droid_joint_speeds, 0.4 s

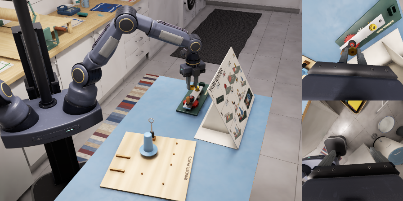R joints 14 3 -4 79 -19 91 -19, 375 -424 1169, 0 0 -100, 0 -100 0, 110. L joints 34 24 -39 76 9 66 106, 271 652 984, 0 1 -100, 6 100 1, 26. Torso joints 519. Base. Camera 1341 -19 1768, -76 32 -57, 41 91 -4

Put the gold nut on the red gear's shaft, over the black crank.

[0.00, 0.00, 0.00, 0.00, 0.00, 0.00, 0.00, 0.00, 0.04, 0.06, 0.02, 0.01, 0.04, -0.04, -0.02, 1.00, 0.000, 0.000, 0.000, 0.000]
